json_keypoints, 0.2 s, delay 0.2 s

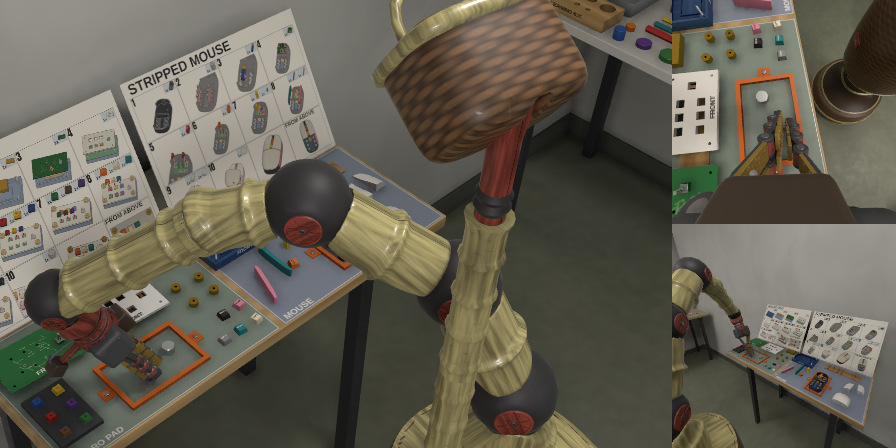R 467 365 32, 3 -48 -87, -100 -8 0, 3. Base. Camera -541 790 1327, 59 -46 -67, -57 -82 6
{"arm": {"points": [463.1, 423.1, 137.1, 479.0, 366.0, 32.1, 455.6, 364.1, 32.1]}, "base": [0.0, 0.0, 0.000]}

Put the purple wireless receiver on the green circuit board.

{"arm": {"points": [487.0, 374.2, 179.6, 492.4, 315.5, 74.7, 472.5, 317.0, 74.7]}}
